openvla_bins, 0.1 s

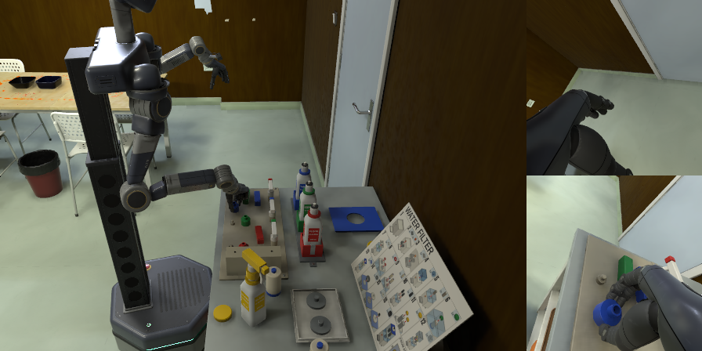R -114 121 1601, 0 85 53, 34 -50 80, 30, tips 15 24 125, 24 70 125, 6 69 125, -9 40 59, -21 40 54. L -219 -457 1994, 0 85 53, -59 43 -68, 96, tips 15 12 123, 21 -106 124, 4 -106 125, -13 -107 122, -28 -104 102. Base. Camera 986, 0 -85 -53

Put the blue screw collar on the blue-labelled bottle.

133 117 121 128 122 125 41 128 128 128 128 128 128 128 128 128 128 129 127 128 128 128 128 128 128 128 128 128 255 128 128 128 128 128 128 128 128 128 128 128 128 128 128 128 128 128 128
